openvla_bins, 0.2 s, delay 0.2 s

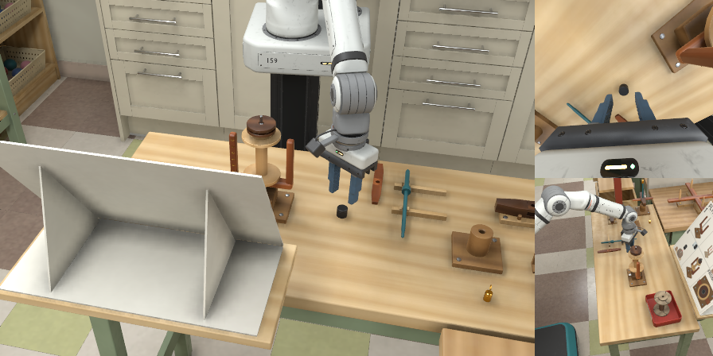R 152 27 1217, 0 79 61, -69 -44 57, 40. Camera 830, 0 -79 -61

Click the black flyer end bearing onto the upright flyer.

128 129 128 128 128 128 92
